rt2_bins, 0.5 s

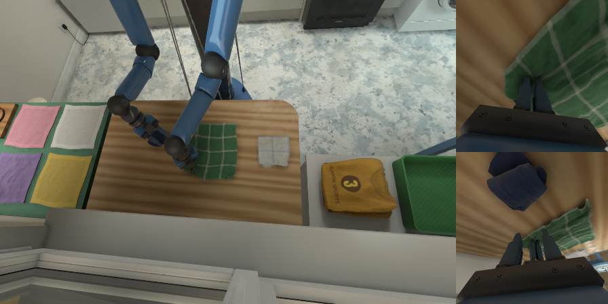R 499 -140 223, 23 41 -88, -87 50 1, 40. L 585 -10 151, 0 0 -100, -62 79 0, 11. Base. Camera 812 276 1028, -31 -14 -94, -8 99 -12

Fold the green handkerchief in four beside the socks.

0 128 128 128 128 128 128 147 128 128 129 128 129 128 250 128 128 128
